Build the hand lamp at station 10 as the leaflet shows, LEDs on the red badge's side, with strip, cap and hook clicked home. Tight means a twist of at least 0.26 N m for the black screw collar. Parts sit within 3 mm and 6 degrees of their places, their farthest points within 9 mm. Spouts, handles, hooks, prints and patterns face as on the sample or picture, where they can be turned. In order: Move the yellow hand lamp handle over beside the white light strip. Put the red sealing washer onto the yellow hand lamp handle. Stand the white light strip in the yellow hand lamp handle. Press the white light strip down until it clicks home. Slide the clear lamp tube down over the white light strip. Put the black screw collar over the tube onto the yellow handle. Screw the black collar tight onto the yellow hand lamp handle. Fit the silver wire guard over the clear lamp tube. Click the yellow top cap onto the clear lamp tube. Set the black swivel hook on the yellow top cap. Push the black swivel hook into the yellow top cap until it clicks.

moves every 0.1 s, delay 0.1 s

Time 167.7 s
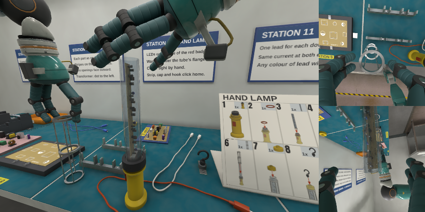C511 R490490306423550539455500411126t500424645i512574647m488574647e608474274 L438522321503599514598500480063t500540646i512461647m488460646e385455259

L500501501
L500501501t500495500i500505500m500505500
Lt500495500i500505500m500505500
Lt500495500i500505500m500505500
Lt500495500i500505500m500505500
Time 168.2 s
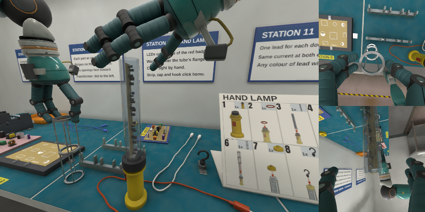C511 R490490306423550539455500411126t500424645i512574647m488574647e608474274 L438522322503599514598500480050t500534646i512467647m488466646e385455260

Lt500495500i500505500m500505500
Lt500499500i500505500m500505500
Lt500495499i500504499m500503499
Lt500485496i500510498m500510498
Lt500475491i500517495m500516495
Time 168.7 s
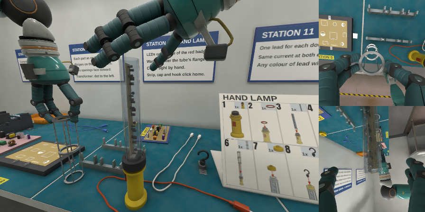C511 R490490306423550539455500411126t500424645i512574647m488574647e608474274 L438522322503599514598500480044t500531646i512471647m488470646e385455260

L500499500t500473490i500519494m500519495
L500495500t500474490i500521493m500521494
L500490500t500475491
L500484500
L500478500499500500500i500521494
